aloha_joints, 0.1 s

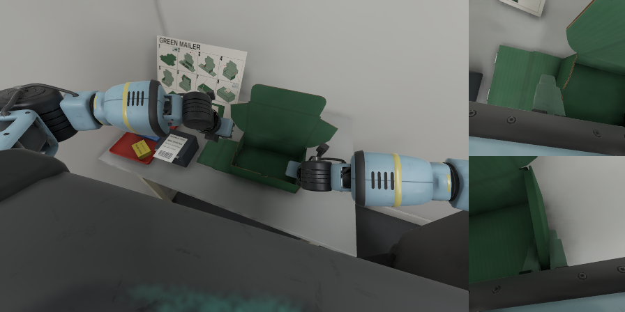R joints 103 28 -118 108 36 -67 105, 513 -122 27, 56 -2 -83, -5 -100 -1, 9. L joints 96 45 -91 113 51 -67 74, 532 167 113, 48 -13 -87, -5 -99 13, 0. Torso joints 458. Base. Head 16 55. Camera 150 21 564, 55 16 -82, 28 -96 0
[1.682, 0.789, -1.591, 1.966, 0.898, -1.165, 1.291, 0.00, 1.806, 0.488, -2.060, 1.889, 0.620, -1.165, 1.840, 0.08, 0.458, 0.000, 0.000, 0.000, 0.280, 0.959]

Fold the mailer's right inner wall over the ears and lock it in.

[1.661, 0.837, -1.583, 1.984, 0.848, -1.097, 1.296, 0.00, 1.807, 0.582, -2.093, 1.934, 0.525, -1.081, 1.888, 0.00, 0.457, 0.000, 0.000, 0.000, 0.279, 0.959]
